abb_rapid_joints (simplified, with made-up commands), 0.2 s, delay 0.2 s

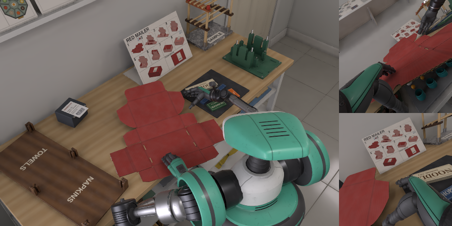R joints 61 21 -47 42 95 -30 17, 742 -123 53, 19 82 -53, 97 -24 -3, 96, tips 15 -12 123, 21 106 124, 4 106 125, -12 107 121, -28 105 102. L joints 47 48 -96 125 -33 -86 102, 420 107 -16, 55 5 -83, -83 -7 -56, 96, tips 16 12 123, 21 -100 125, 4 -106 125, -13 -106 121, -28 -104 102. Torso joints 270. Base. Camera -444 531 1330, 64 -29 -71, -42 -91 0
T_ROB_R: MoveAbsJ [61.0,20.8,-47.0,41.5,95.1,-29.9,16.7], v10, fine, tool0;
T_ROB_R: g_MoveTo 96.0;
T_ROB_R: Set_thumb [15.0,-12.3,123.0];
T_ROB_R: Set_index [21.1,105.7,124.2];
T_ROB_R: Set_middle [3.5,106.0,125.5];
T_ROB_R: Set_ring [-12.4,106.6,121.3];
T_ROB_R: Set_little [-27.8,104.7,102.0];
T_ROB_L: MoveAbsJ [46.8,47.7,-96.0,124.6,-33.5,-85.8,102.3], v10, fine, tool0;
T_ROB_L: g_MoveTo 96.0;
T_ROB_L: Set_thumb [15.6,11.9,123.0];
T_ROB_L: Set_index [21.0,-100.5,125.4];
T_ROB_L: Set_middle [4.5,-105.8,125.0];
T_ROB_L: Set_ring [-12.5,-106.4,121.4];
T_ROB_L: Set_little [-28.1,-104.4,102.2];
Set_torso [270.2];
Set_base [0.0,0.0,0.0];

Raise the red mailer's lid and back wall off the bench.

T_ROB_R: MoveAbsJ [59.0,19.8,-55.0,53.9,62.7,-21.5,57.6], v300, fine, tool0;
T_ROB_R: Set_thumb [15.0,-12.5,123.1];
T_ROB_R: Set_index [21.1,105.6,124.3];
T_ROB_R: Set_middle [3.6,106.2,125.5];
T_ROB_R: Set_ring [-12.6,106.7,121.6];
T_ROB_R: Set_little [-28.0,104.7,102.0];
T_ROB_L: MoveAbsJ [46.9,47.7,-95.9,124.5,-32.6,-85.4,102.1], v20, fine, tool0;
T_ROB_L: g_MoveTo 84.8;
T_ROB_L: Set_thumb [15.6,12.0,123.5];
T_ROB_L: Set_index [21.3,-91.4,127.4];
T_ROB_L: Set_middle [4.5,-105.9,125.0];
T_ROB_L: Set_ring [-12.5,-106.9,121.6];
